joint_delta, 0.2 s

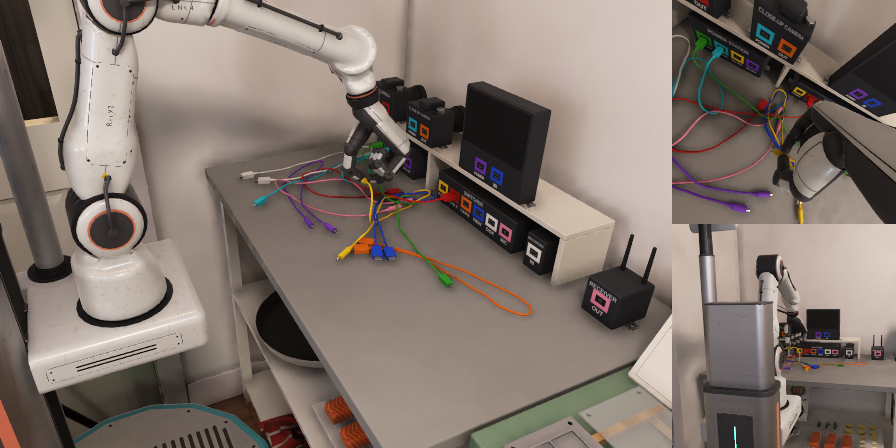R joints -3 7 107 -18 57 -1, 577 45 950, -33 9 -94, 93 -16 -35, 0, tips 25 54 154, 26 78 156, 9 64 89, -15 61 80, -31 59 72. Torso joints 436. Base. Camera 55 -946 1504, 36 78 -51, 91 -42 -1

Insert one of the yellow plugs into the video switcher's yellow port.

R463500507393470735500t504528482i506473480m500500500r500500500l501500500 B500500500
